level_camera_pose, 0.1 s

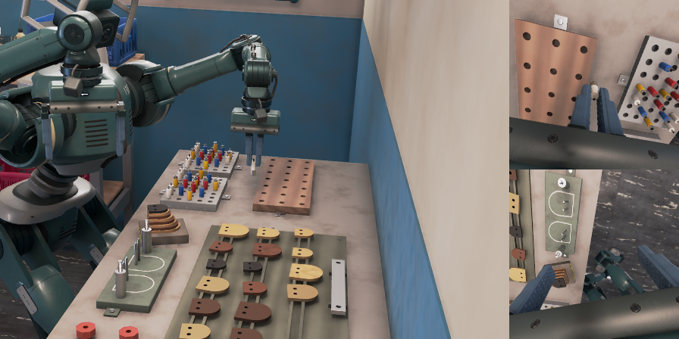R -283 393 1175, 0 100 0, -96 0 -28, 110. L 21 534 1571, 0 100 1, -99 0 11, 10. Base. Camera 640, 1 33 94, 100 -4 0
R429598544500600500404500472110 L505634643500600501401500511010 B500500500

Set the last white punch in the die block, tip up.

L492634641499600501401499511007
